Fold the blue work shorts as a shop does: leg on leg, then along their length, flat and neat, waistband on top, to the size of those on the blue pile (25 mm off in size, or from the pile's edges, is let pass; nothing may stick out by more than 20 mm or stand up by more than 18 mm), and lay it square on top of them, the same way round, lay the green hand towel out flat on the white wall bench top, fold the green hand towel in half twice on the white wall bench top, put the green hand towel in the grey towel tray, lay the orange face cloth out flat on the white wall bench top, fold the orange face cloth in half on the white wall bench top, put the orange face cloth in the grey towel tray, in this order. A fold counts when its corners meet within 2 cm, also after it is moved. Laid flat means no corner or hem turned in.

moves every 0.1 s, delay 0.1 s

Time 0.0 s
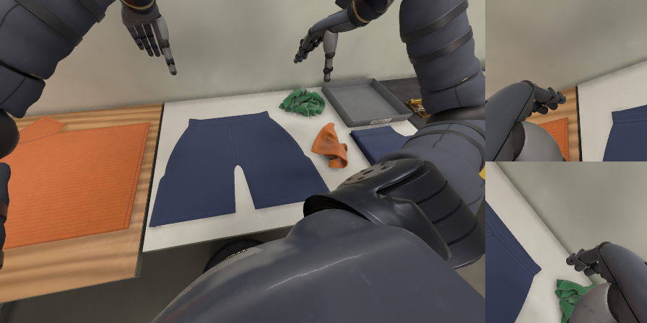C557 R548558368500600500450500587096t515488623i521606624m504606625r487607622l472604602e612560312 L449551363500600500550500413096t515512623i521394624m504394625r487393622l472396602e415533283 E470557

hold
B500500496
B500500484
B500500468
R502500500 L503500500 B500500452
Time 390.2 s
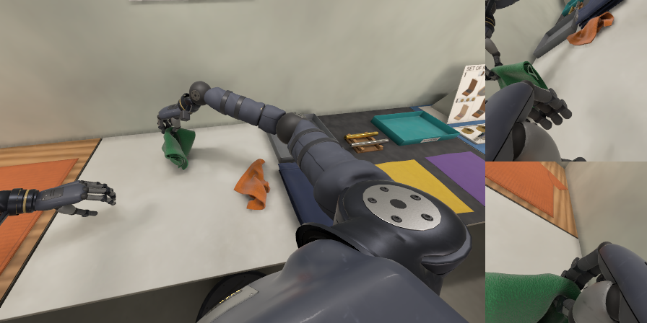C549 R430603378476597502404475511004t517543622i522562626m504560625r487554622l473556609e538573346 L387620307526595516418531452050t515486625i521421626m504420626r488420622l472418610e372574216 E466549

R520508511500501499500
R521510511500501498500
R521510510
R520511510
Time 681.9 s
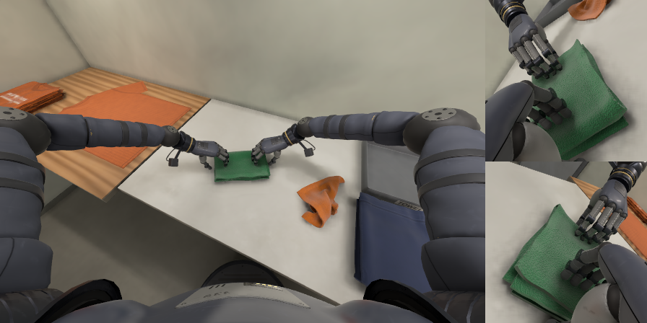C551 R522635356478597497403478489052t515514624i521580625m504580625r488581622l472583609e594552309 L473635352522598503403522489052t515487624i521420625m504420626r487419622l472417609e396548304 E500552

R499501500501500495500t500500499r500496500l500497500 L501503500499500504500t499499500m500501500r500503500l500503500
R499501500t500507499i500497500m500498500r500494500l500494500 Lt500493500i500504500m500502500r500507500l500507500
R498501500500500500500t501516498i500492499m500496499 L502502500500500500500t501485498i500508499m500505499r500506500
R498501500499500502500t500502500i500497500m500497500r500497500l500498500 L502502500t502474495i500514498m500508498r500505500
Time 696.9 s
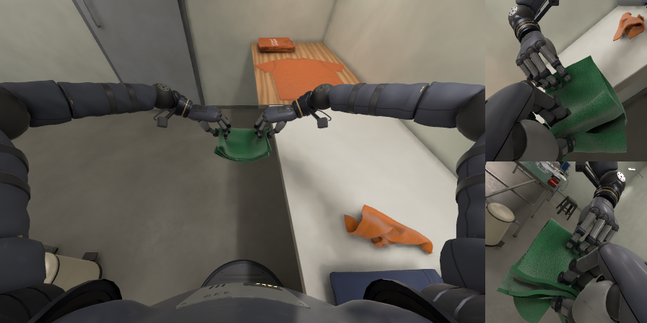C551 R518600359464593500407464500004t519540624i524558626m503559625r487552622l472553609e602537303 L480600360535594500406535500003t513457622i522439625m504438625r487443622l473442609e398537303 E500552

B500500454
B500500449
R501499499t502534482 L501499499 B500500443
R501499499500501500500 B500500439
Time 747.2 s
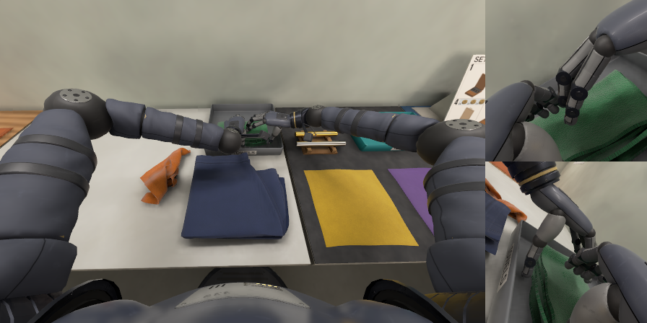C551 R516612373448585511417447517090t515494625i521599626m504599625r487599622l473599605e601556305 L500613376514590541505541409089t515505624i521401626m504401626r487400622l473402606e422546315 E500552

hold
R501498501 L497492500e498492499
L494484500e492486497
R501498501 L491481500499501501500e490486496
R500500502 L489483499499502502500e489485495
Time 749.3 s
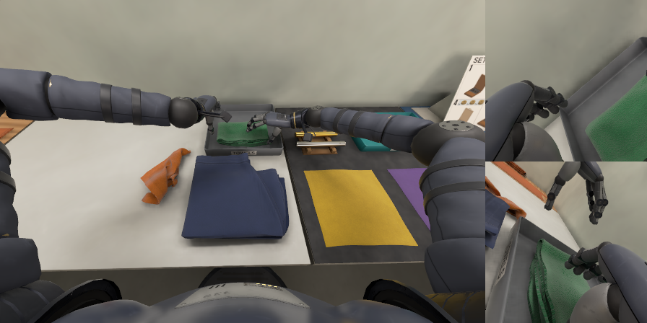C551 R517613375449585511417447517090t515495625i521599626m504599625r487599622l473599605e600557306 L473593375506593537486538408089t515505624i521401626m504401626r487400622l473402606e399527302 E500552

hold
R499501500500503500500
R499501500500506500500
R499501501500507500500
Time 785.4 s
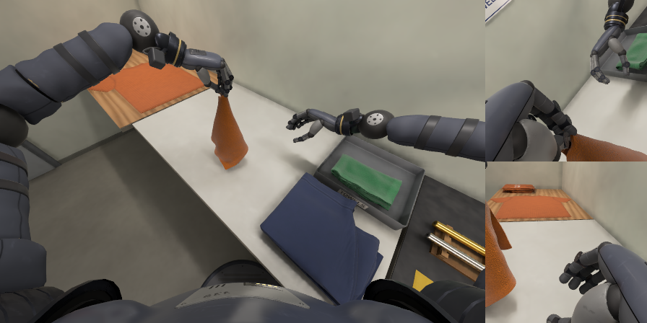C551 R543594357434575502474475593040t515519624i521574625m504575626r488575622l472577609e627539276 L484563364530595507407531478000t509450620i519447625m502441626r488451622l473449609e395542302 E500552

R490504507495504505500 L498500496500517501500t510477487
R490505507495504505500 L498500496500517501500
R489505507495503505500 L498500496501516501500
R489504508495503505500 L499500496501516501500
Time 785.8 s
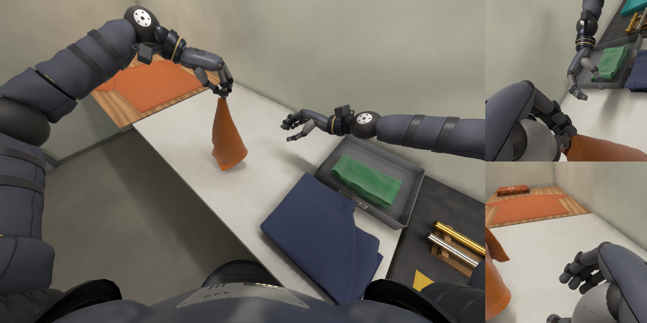C551 R538596360429570500481481596040t515519624i521574625m504575625r488575622l472577609e625541280 L483562362530596500404530502000t509450620i519447625m502440626r488451622l473449609e401545306 E500552

R489504508495503505500 L499500496500517502500
R490505508495504505500e491502513 L499501496500517502500
R490505508494504506500e492500511 L500501496500517502500
R489505507495503505500 L500500496500517501500
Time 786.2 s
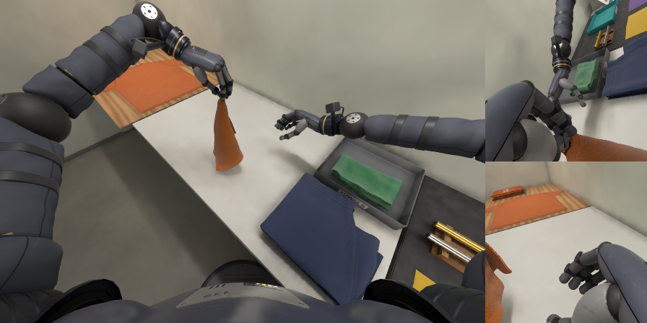C551 R533598364423564498487487598040t515519624i521574625m504575626r488575622l472577609e621542286 L483563360527596494407527525000t509450620i519447625m502440626r488451622l473449609e408545310 E500552

R488505507495503505500 L499500496500516501500e520495508
R489504507495504505500 L500500496500516502500e521494507
R489505507495504505500 L500500496500517502500e525494509
R489505508495503505500 L501501496500517501500e525495508
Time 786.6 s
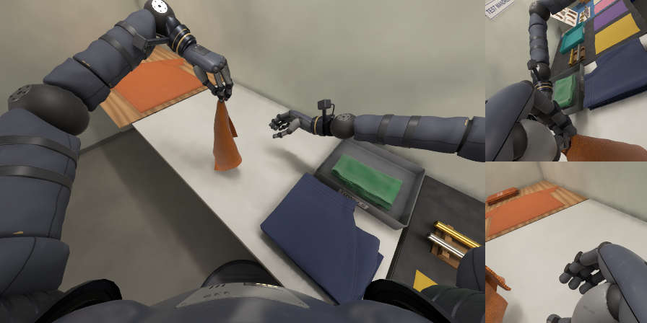C551 R528600367419558497493494600040t515519624i521574625m504575625r488575622l472577609e618544290 L483563358523597488416526548000t509450620i519447625m502440627r488451622l473449609e418543314 E500552

R489505507495503505500 L501501497501515501500
R493503505497502503500 L501500498500510501500
L500499499500504501500
hold
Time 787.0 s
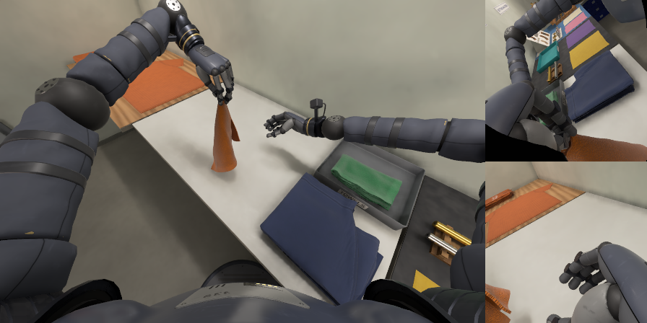C551 R524601369415553497496500600040t515519624i521574625m504575625r488575622l472577609e616547292 L483563357519597484426525562000t508451620i519447625m502440627r488451622l473449609e424541315 E500552

hold
hold
hold
hold
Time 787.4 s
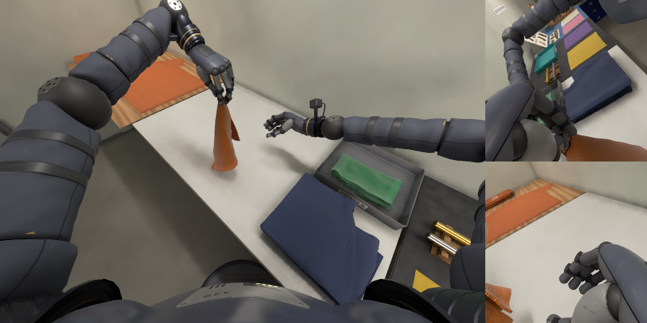C551 R524601370415553497496500600040t515519624i521574625m504575625r488575622l472577609e616547292 L483563357519597484426524562000t508451620i519447625m502440627r488451622l473449609e425541316 E500552

hold
hold
hold
hold
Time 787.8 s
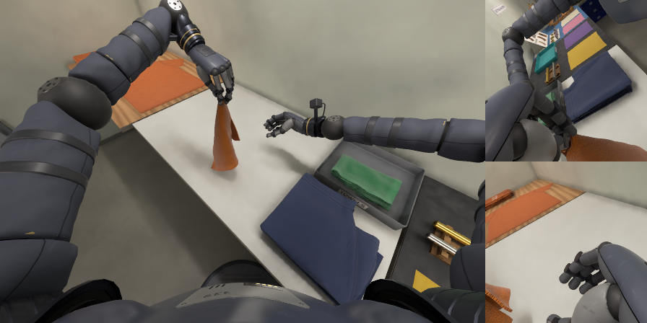C551 R524601370415553497496500600040t515519624i521574625m504575625r488575622l472577609e616547292 L483563357519597484426524562000t508451620i519447625m502440627r488451622l473449609e425541316 E500552

hold
hold
hold
hold
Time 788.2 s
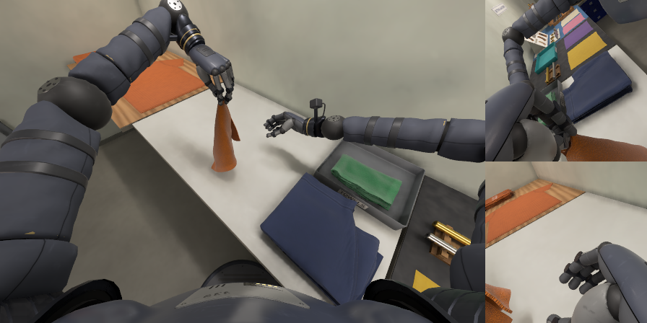C551 R524601370415553497496500600040t515519624i521574625m504575625r488575622l472577609e616547292 L483563357519597484426524562000t508451620i519447625m502440627r488451622l473449609e424541316 E500552

hold
hold
hold
hold
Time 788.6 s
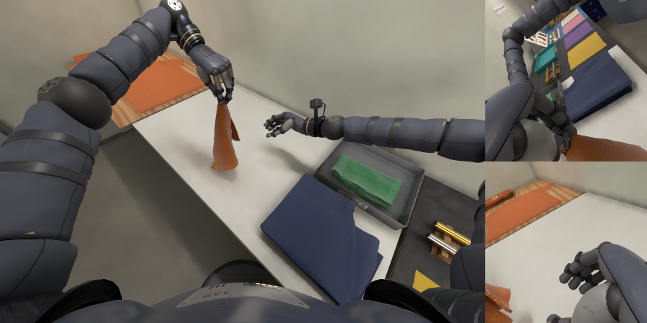C551 R524601370415553497496500600040t515519624i521574625m504575626r488575622l472577609e616547292 L483563357519597484426524562000t508451620i519447625m502440627r488451622l473449609e424541316 E500552

hold
hold
hold
hold
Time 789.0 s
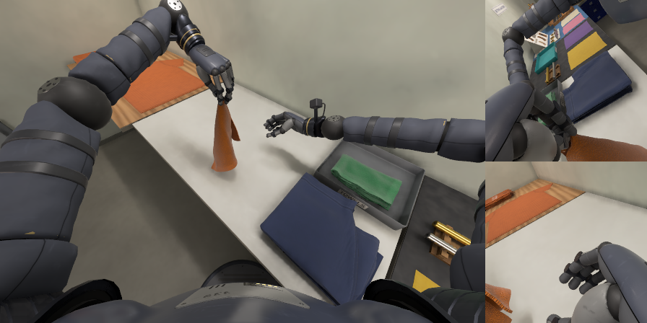C551 R524601370415553497496500600040t515519624i521574625m504575625r488575622l472577609e616547292 L483563357519597484426524562000t508451620i519447625m502440627r488451622l473449609e424541316 E500552

hold
hold
hold
hold
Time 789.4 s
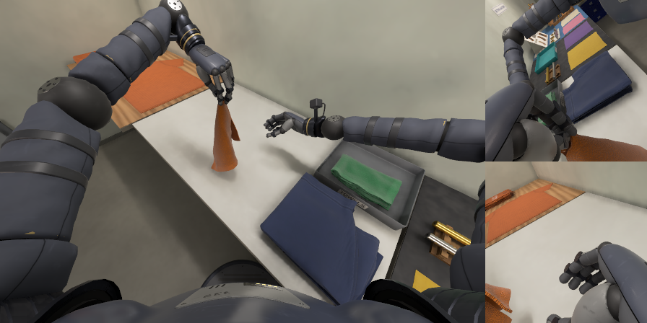C551 R524601370415553497496500600040t515519624i521574625m504575625r488575622l472577609e616547292 L483563357519597484426524562000t508451620i519447625m502440627r488451622l473449609e424541316 E500552

hold
hold
R491501498500501500500t500501500i500499500m500499500r500499500
R483503496500502500500l500499500
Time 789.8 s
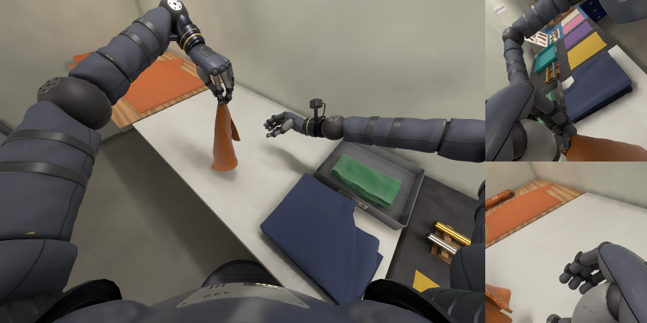C551 R524601370415553497496500600040t515519624i521574625m504575625r488575622l472577609e615547293 L483563357519597484426524562000t508451620i519447625m502440627r488451622l473449609e424541316 E500552

R479504495500503499500t500506499i500497499m500498499
R480504495500503499500t500502500i500498500m500498500r500498500l500498500
R480503495500503499500t500506499i500497500e492503508
R481504496500504499500t500500501m500498500r500497500l500497500e490506509
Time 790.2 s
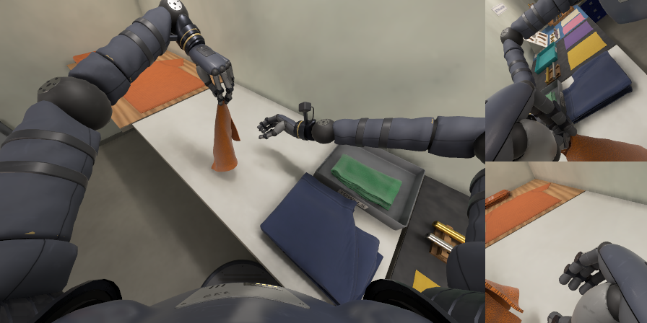C551 R516603368416554501500500600034t515523624i521572625m504572625r488573622l472575609e612547297 L483563357519597484426524562000t508451620i519447625m502440627r488451622l473449609e425541316 E500552

R481505496500504499500t500506499i500497499e490506509
R480504497500504498500t500500501i500499500m500498500r500498500l500498500e491508508
R479503499t500505499i500497500m500498500e490510509
R479505499t500499500i500499500m500498500r500498500l501498500e489513509 Le500501500
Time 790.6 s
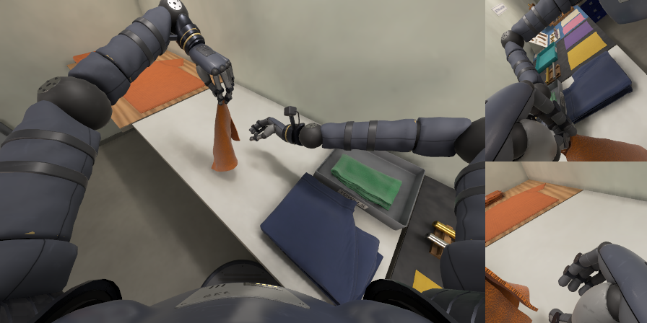C551 R507605366417556505506500600029t515526624i521569625m504571625r488571622l472573609e607550301 L483563357519597484426524562000t508451620i519447625m502440627r488451622l473449609e425541316 E500552

R480503501t500505499i500498500e489514508
R480504500t500498500i501500500m500499500e490514507
R480503500e488510508
R481502501i500501500e486506509
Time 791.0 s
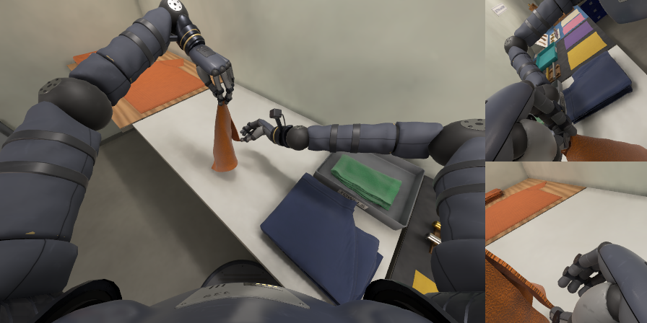C551 R498607367417556505506500600026t515528624i521568625m504569625r488569622l473571609e602555304 L483563357519597484426524562000t508451620i519447625m502440627r488451622l473449609e424542316 E500552

R488500501500501500500
hold
hold
hold
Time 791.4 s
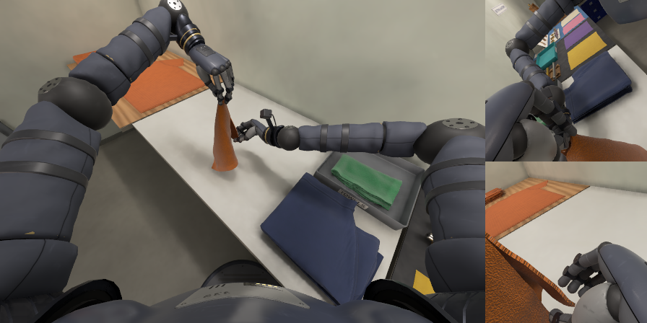C551 R494607367417556506507500600028t515526624i521569625m504569625r488569622l473571609e600556306 L483563357519597484426524562000t508451620i519447625m502440627r488451622l473449609e425542316 E500552

hold
hold
hold
hold
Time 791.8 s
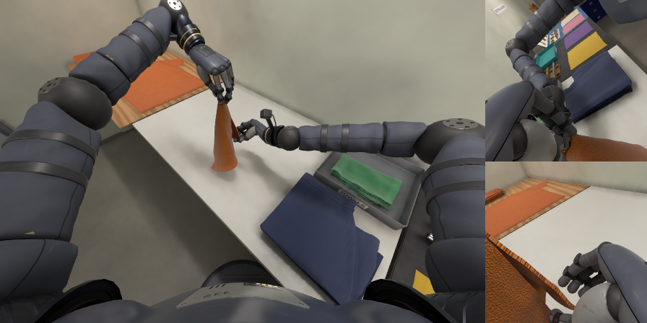C551 R494607367417556506507500600028t515526624i521569625m504569625r488569622l473571609e600556306 L483563357519597484426524562000t508451620i519447625m502440627r488451622l473449609e425542316 E500552

hold
hold
hold
hold
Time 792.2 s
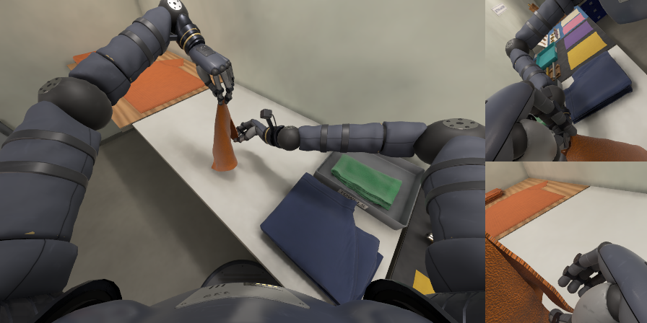C551 R494607367417556506507500600028t515526624i521569625m504569625r488569622l473571609e600556306 L483563357519597484426524562000t508451620i519447625m502440627r488451622l473449609e425542316 E500552

hold
hold
R499501499t500502500i500498500m500497500r500497500l500497500
R497502499t500503500i500499500m500499500r500495500l500495500
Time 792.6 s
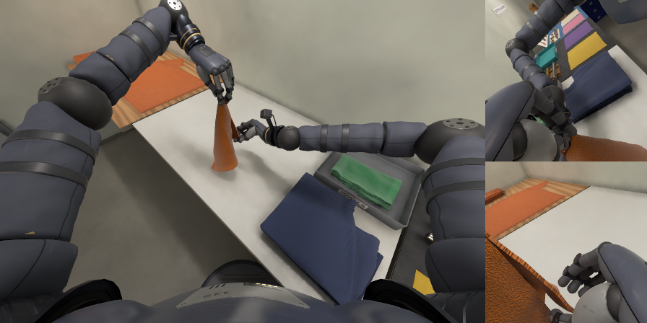C551 R494607367417556506507500600028t515526624i521569625m504569625r488569622l473571609e600556306 L483563357519597484426524562000t508451620i519447625m502440627r488451622l473449609e425542316 E500552

Rt501514497i500493499m500496499
R499500499t500503500i500496500m500496500r500496500l500496500
Rt500502501
Rt500499501m500500501r500497500l500497500
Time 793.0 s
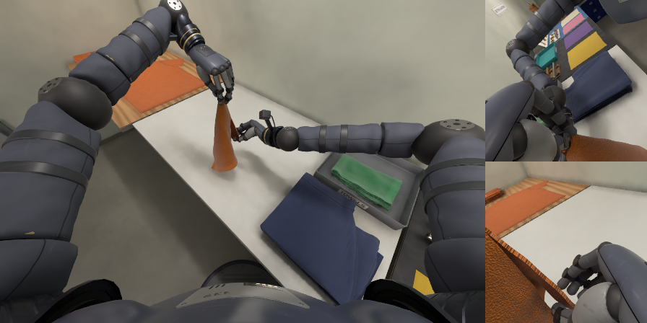C551 R493607366417556506507500600015t516534623i521563625m504564625r488563622l473566609e600556306 L483563357519597484426524562000t508451620i519447625m502440627r488451622l473449609e425542316 E500552

Rt501515496i500492498m500497499r500497500l500497500
Rt500503500i500496500m500496500
hold
Rt500502500i500499500m500498500r500497500l500497500
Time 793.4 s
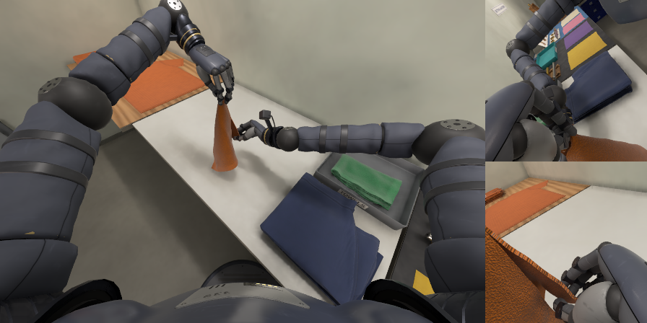C551 R493607366417556506507500600006t516539623i521559624m504561625r488560622l473562609e599556306 L483563357519597484426524562000t508451620i519447625m502440627r488451622l473449609e425542316 E500552

Rt502518493i500491497m500495498r500496500l500496500
Rt502522491i500489496m500494497r500496500l500496500
Rt503527486i499485494m500492497
Rt504527486i499484494r500498500l500498500
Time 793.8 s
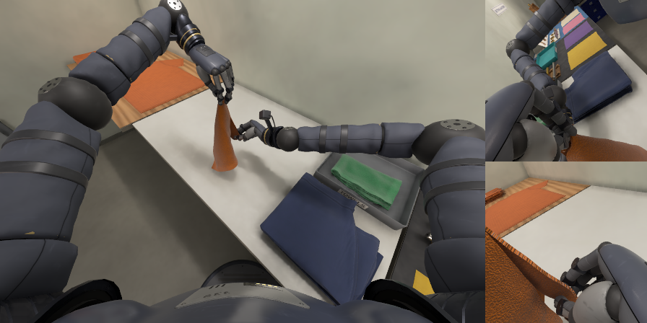C551 R493607366417556506507500600000t516543622i521558624m504556623r488556622l473558609e600556306 L483563357519597484426524562000t508451620i519447625m502440627r488451622l473449609e425542316 E500552

Rt504526486i499483493m500494498
Rt504526486r500498500l500498500
Ri498481492m501493497r500498500l500498500
Rt503525486
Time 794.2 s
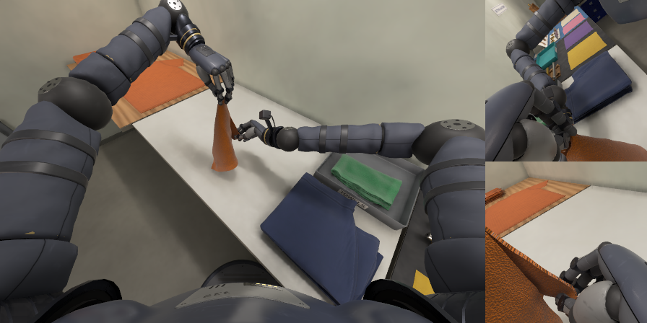C551 R493607366417556506507500600000t516546621i523558625m504555624r488554622l472556609e600556306 L483563357519597484426524562000t508451620i519447625m502440627r488451622l473449609e425542316 E500552

Rt503525486
Rr500499500l500499500
Rm500493497
hold
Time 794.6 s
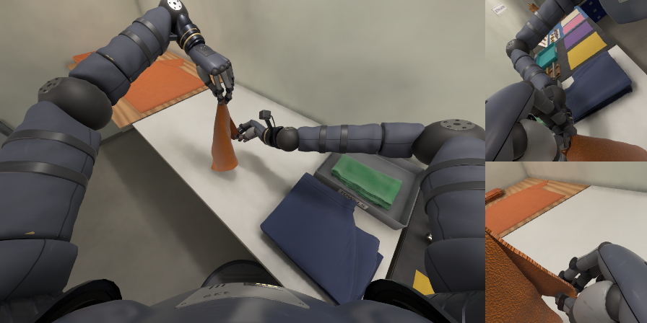C551 R493607366417556506507500600000t516546621i524558625m504555624r488553622l472555609e600556306 L483563357519597484426524562000t508451620i519447625m502440627r488451622l473449609e425542316 E500552

hold
Rt503526486
Rm501493497
R503499500500499499500
R511495500501498497500r500499500l500499500 L499500500
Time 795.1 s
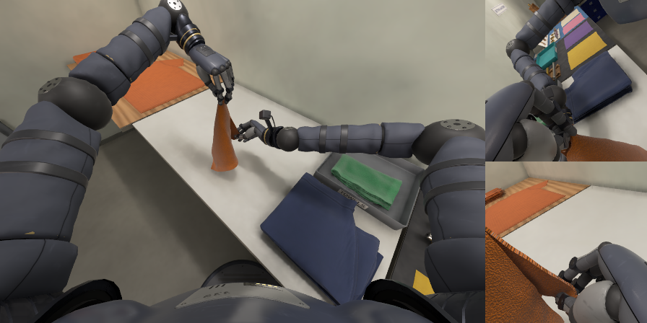C551 R493607366418556506507500600000t516546621i524558625m504555624r488553622l472554609e600556306 L483563357519597484426524562000t508451620i519447625m502440627r488451622l473449609e425542316 E500552

R518492501502497494500i495480492m500492496
R520490500502497493500t503526485 L498500500
R519488500502497493500m500492497 L498500500
R519487500503497493500 L497500501
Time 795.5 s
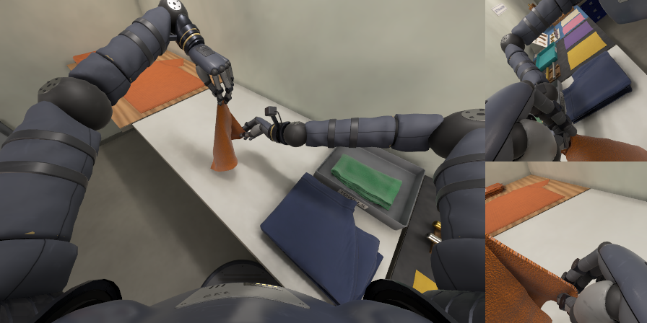C551 R501604367422563504503497600000t513546621i518559625m503554623r488552622l472554609e603545303 L482563357519597484426524562000t508451620i519447625m502440627r488451622l473449609e424542316 E500552

R518487500503497492500 L497500501501500501500
R518486500503497492500i502478491 L497500501
R517485500504498492500r500499500e499466493 L497500501501500501500
R516485500504498491500e498466492 L496501502502500502500
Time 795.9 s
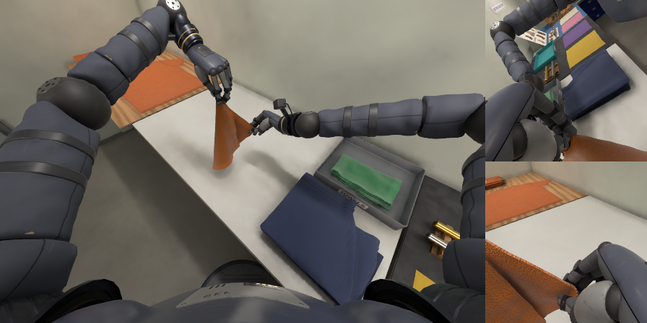C551 R509599367430571504498492600000t513546621i518559626m503554624r488552622l472554609e605532300 L481564358518597485425523562000t508451620i519447625m502440627r488451622l473449609e424541315 E500552

R515484500504498491500l500499500e495467492 L496502502
R514483500504498491500e493466491 L496503502501500502500
R512481499504498490500e491464490 L495503502502500502500
R510480499505498488500 L494504503502501502500
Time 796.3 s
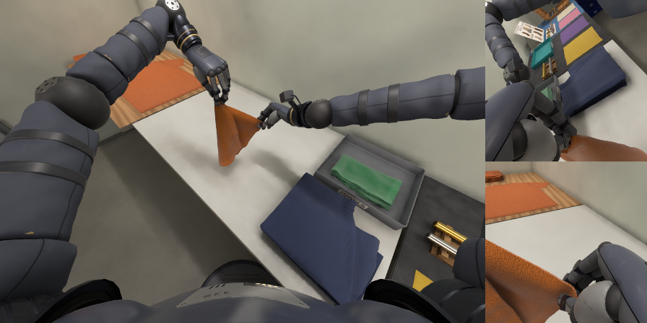C551 R516592367439579507494486599000t513546621i518559626m503554624r488551622l472553609e602518296 L479565359515598487425519563000t508451620i519447625m502440627r488451622l473449609e424541315 E500552

R510480499506499487500t506527485 L493505503502500502500
R508479498506499487500e486468487 L493507503502500503500
R507478498506499487500e487471487 L493508503502500503500
R505478498507500486500e487473487 L494508503502500503500
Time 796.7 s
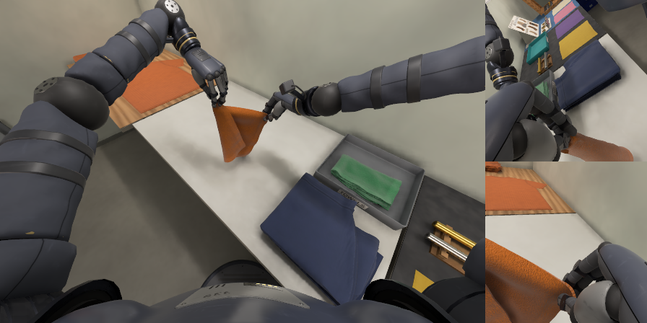C551 R520583366455588513488479597000t513546622i518559626m503554624r488551622l472553609e597504291 L477568360512599490424515564000t508450620i519447625m502440627r488450622l473449609e423541315 E500552

R504478497508501486500m501493497e487476487 L494508502502500503500
R502478496509501486500e489480488 L493509502503500503500
R501480496508501487500t506527485e491484490 L494508502503500503500
R500488498504501492500e495492495 L497505501m502516493
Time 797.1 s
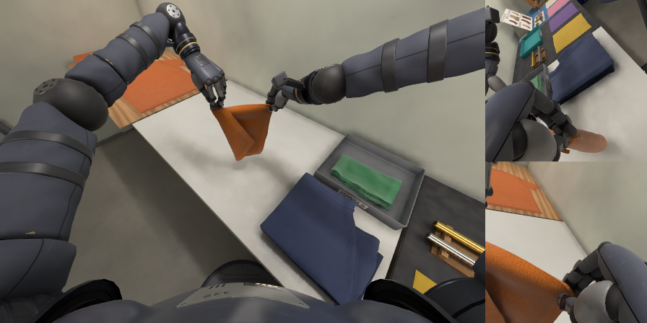C551 R522574366473593525484470594000t513546622i517560626m503554624r488551622l472553609e592495286 L474571362508600494424510564000t510449619i519453622m502438627r488450622l473449609e422542315 E500552

Re498498499 Li501510495
R501500501
hold
L499500500
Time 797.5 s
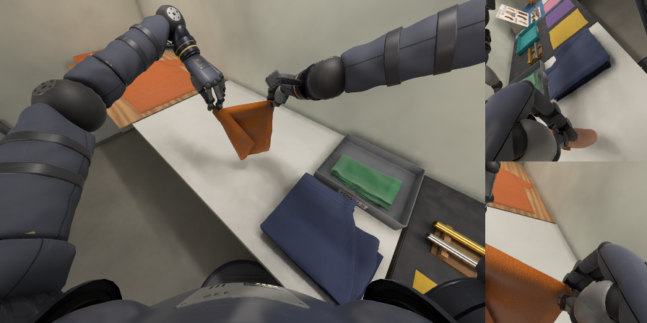C551 R522572365478594527483469594000t513546622i517560626m503554624r488551622l472553609e591495285 L474572362507600495424509564000t509449619i519454622m502438627r488450622l473449609e422542315 E500552

hold
hold
hold
hold
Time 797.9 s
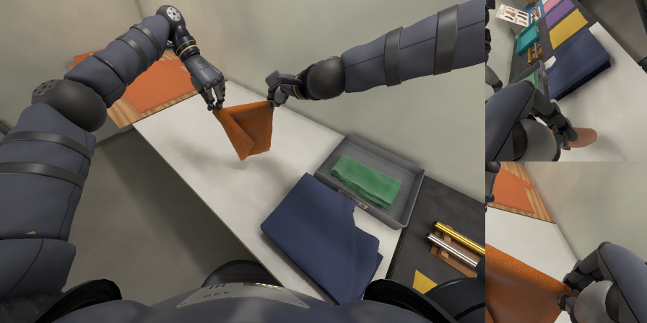C551 R522572365478594527483469594000t513546622i517560626m503554624r488551622l472553609e591495286 L474572362507600495424509564000t509449619i519454622m502438627r488450622l473449609e422542315 E500552

hold
hold
hold
hold
R500500491497500500500e501497495 L500500490500499501500
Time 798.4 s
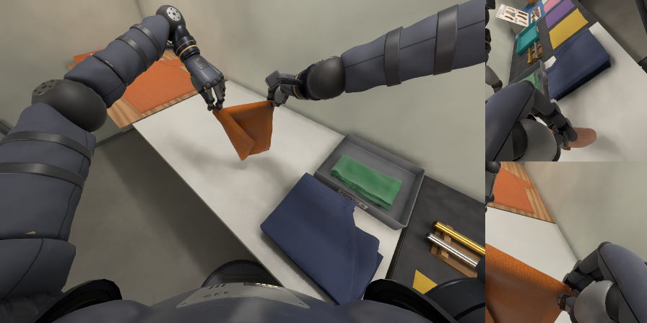C551 R522572365478594527483469594000t513546622i517560626m503554624r488551622l472553609e591495286 L474572362507600495424509564000t509449619i519454622m502438627r488450622l473449609e422542315 E500552

R500500482494500500500e502494491 L501500481500498501500
R500500477492500499500e503494490 L500500476500498500500
R499500477492500499500e505496491 L500501476
R500501478493500499500e507498493 L500502477499498500500
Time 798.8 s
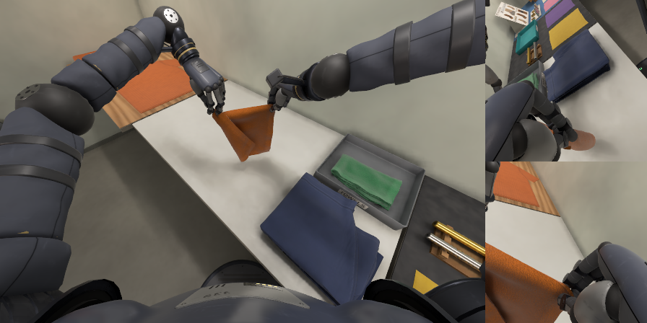C551 R522572358479596519483478596000t513546622i517560626m503554624r488551622l472553609e593492282 L475572355507600495423508563000t509449619i519454622m502438627r488450622l473449609e412544312 E500552

R500502478493500499500e509501494 L501502478
R500502478493500499500e512504495 L501502478
R500501478494500499500e513507496 L500502478500499500500
R500501477495500499500e514508497 L499501478500498500500
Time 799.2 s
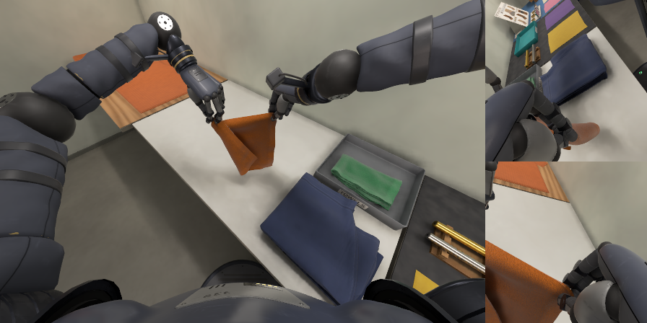C551 R522573348481598509483488598000t513546622i517560626m503554624r488551622l472553609e597494280 L475573345506600495422508562000t509449619i519454622m502438627r488450622l473449609e404546308 E500552

R500502477495500499500e515509498 L499502478
R500502478495500499500e514510499 L500502478
R500503478495500499500e513511500 L500503479499499499500
R500503478494500499500e512512501 L500503479
